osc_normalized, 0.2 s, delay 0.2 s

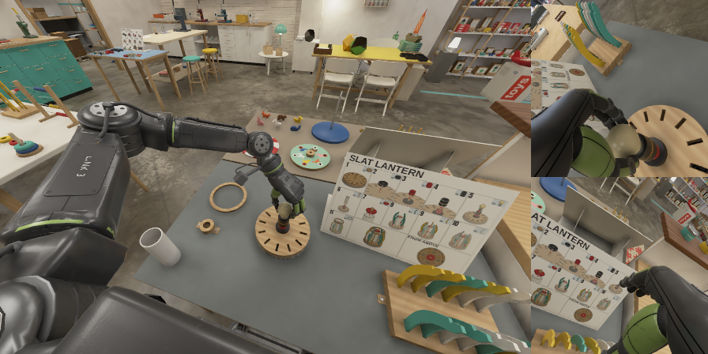R 350 -342 1197, 1 0 -100, 97 -25 1, 96, tips 15 -12 123, 21 106 124, 4 106 125, -13 107 122, -28 104 102. L 411 55 953, 2 0 -100, 28 96 0, 36, tips 17 -19 124, 24 -70 125, 6 -70 125, -10 -43 56, -22 -42 51. Base. Head 17 46. Camera 98 23 1415, 67 21 -72, 30 -96 0

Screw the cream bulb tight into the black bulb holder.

[-0.001, 0.001, 0.001, 0.000, 0.000, 0.000, -1.00, 0.000, 0.000, 0.000, 0.000, 0.000, 0.000, 0.000, 0.000, 0.000, 0.000, 0.000, 0.000, 0.000, 0.000, 0.000, 0.002, 0.004, 0.004, 0.010, -0.007, -0.290, 0.56, 0.000, 0.000, 0.000, 0.000, 0.000, 0.000, 0.000, 0.000, 0.000, 0.000, 0.000, 0.000, 0.000, 0.000, 0.000, 0.000, 0.000, 0.000, 0.000, 0.000]
